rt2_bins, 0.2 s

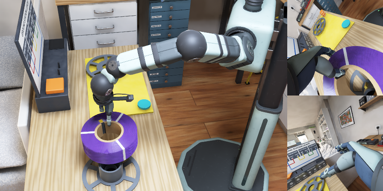R 492 -181 289, 52 81 -28, 86 -47 21, 81, tips 13 -10 103, 18 89 104, 3 90 105, -11 90 102. L 447 502 130, -11 23 -97, -42 87 26, 46, tips 12 -12 105, 21 -71 105, 6 -71 105, -9 -36 46. Base. Camera 75 1264 974, 23 -72 -66, -95 -32 1

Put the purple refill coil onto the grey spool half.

0 128 128 128 128 128 128 0 128 128 128 128 128 128 128 128 128 128 128 128 114 143 128 128 129 100 157 128 128 128 128 128 128 128 128 128 128 128 128 128 128 128
